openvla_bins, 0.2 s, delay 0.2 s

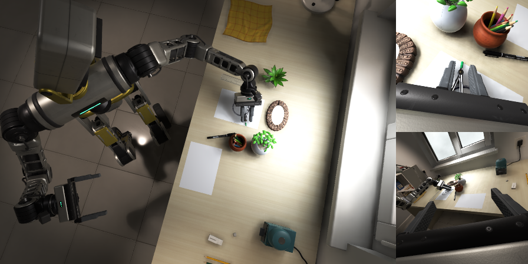R -317 202 749, 96 -18 19, 20 98 -5, 110. L 221 -59 1057, 4 87 48, -100 5 -1, 27. Camera 1803, 0 -19 -98

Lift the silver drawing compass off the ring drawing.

128 128 128 128 128 128 255 128 128 128 128 128 128 62
